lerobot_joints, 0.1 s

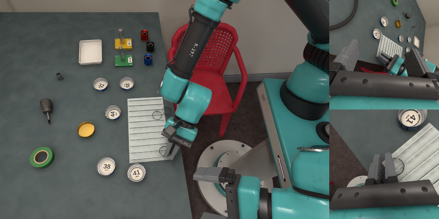R joints -15 54 109 112 21 17, 539 106 30, 30 69 -65, 91 -41 -1, 8. L joints -6 13 147 9 -37 -163, 486 249 201, 84 -18 -51, 20 -77 60, 94. Camera 601 294 631, -6 -50 -87, -100 -3 8
{"right_j1.pos": -15.4, "right_j2.pos": 53.5, "right_j3.pos": 109.4, "right_j4.pos": 112.4, "right_j5.pos": 20.9, "right_j6.pos": 16.7, "right_grip.pos": 9, "left_j1.pos": -5.9, "left_j2.pos": 13.2, "left_j3.pos": 146.7, "left_j4.pos": 9.0, "left_j5.pos": -37.1, "left_j6.pos": -162.8, "left_grip.pos": 100}

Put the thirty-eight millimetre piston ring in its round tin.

{"right_j1.pos": -15.0, "right_j2.pos": 54.1, "right_j3.pos": 109.4, "right_j4.pos": 113.7, "right_j5.pos": 21.3, "right_j6.pos": 14.9, "right_grip.pos": 10, "left_j1.pos": -5.9, "left_j2.pos": 13.2, "left_j3.pos": 146.7, "left_j4.pos": 8.9, "left_j5.pos": -37.1, "left_j6.pos": -162.8, "left_grip.pos": 100}
